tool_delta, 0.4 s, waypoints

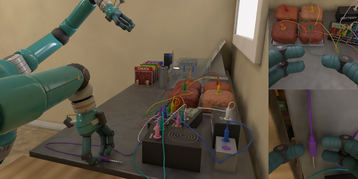R -91 340 540, 26 97 -3, 33 -6 94, 23, tips 0 -20 129, 12 19 130, -12 19 131. L -18 -2 1048, 69 66 -28, -38 0 -93, 22, tips 0 20 130, 12 -20 131, -12 -19 130. Base. Camera 346, 0 26 97, 100 1 0

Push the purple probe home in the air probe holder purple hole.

R502500508t500500500i500500500m500500500 L500500500500500500499t500500500i500500499m500500500 B500500500
